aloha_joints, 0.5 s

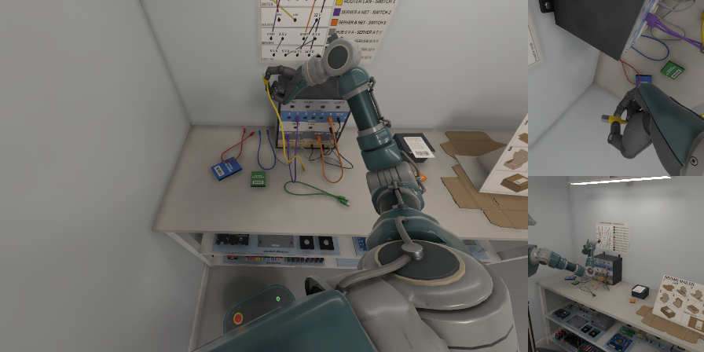R joints 39 46 -7 98 79 -80 147, 628 -234 343, 64 77 2, 12 -7 -99, 1, tips 16 34 107, 19 55 108, 6 45 63, -10 43 56, -22 41 51. Torso joints 721. Base. Camera 121 -32 632, 53 -21 -82, -37 -93 0
[0.683, 0.800, -0.114, 1.716, 1.378, -1.401, 2.558, 0.01, 0.016, 0.034, 0.107, 0.019, 0.055, 0.108, 0.006, 0.045, 0.063, -0.010, 0.043, 0.056, -0.022, 0.041, 0.051, 0.721, 0.000, 0.000, 0.000]

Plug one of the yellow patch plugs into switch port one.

[0.317, 0.856, 0.009, 1.934, 1.309, -1.314, 2.766, 0.00, 0.018, 0.044, 0.102, 0.021, 0.045, 0.102, 0.006, 0.045, 0.063, -0.010, 0.043, 0.056, -0.021, 0.041, 0.051, 0.721, 0.000, 0.000, 0.000]
